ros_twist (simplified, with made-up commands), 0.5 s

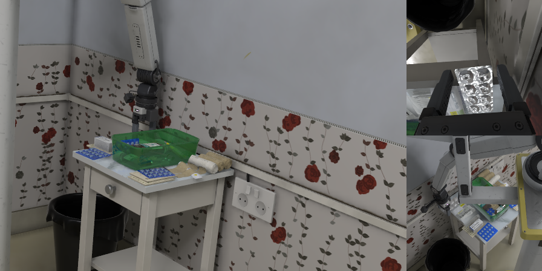R 321 371 495, 0 0 -100, 67 74 0, 57. Camera 489 -1632 1054, 1 97 -26, 99 2 11

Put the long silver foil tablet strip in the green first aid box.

twist: {linear: {x: 0.000, y: 0.000, z: 0.000}, angular: {x: 0.00, y: 0.00, z: 0.00}}
gripper: {position: 0.054}
